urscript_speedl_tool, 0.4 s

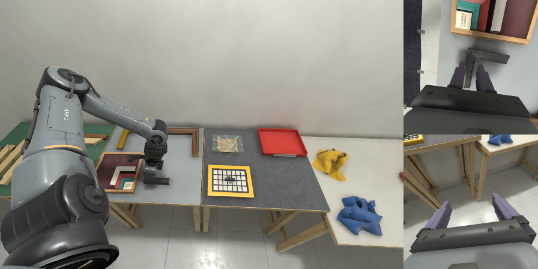R 301 783 -179, 37 52 77, 93 -14 -35, 94. L -242 735 401, -30 96 2, 5 0 100, 29. Base. Head 63 49. Camera 823, 0 75 66, 100 0 0

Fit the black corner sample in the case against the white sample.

speedl(in_tool([0.000, 0.000, 0.000, 0.00, 0.00, 0.00]), a=5) # right
rq_move(0) # right
speedl(in_tool([-0.009, 0.000, 0.027, 0.00, 0.00, 0.00]), a=5) # left
rq_move(128) # left
set_base([0.000, 0.000, 0.000])
set_head([0.00, 0.00])
